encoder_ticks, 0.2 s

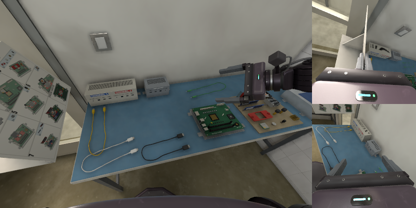R joints 96 99 -79 123 -47 31 -129, 464 -260 310, 48 70 -53, 87 -29 40, 110. L joints 89 109 -54 105 -72 16 -65, 442 531 380, 77 -9 -64, 18 -92 35, 3. Torso joints 737. Base. Head -2 49. Camera 130 -2 595, 66 -3 -75, -4 -100 0
3140,3174,1144,3449,1514,2405,578,110,3063,3290,1429,3247,1225,2230,1313,3,737,0,0,2048,2022,2602

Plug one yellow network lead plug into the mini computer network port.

3139,3173,1144,3448,1514,2405,578,110,3046,3299,1434,3206,1231,2215,1295,0,737,0,0,2048,2022,2602
